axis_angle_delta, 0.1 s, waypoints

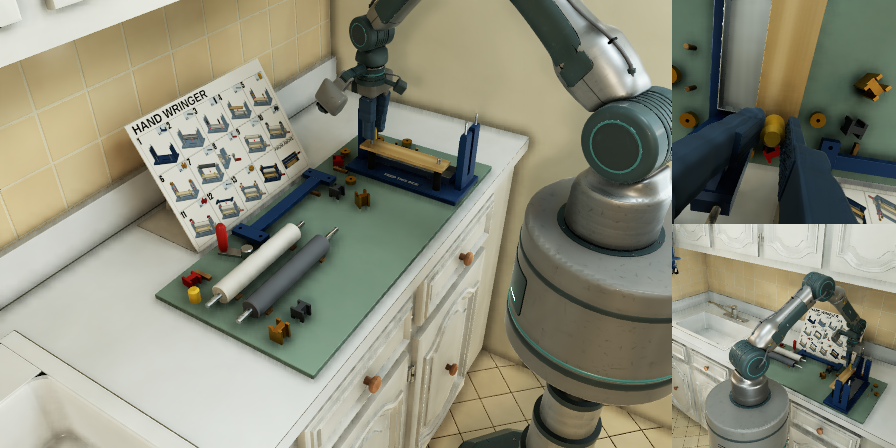R 515 -388 128, 0 0 -100, 44 90 0, 20. Base. Camera 289 936 852, 18 -78 -60, -98 -22 -2

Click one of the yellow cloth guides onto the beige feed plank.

position: 0.0 0.0 -1.4; rotation: -0.47 0.87 0.12 0.3; gripper: 1.0
base: 0.0 0.0 0.0
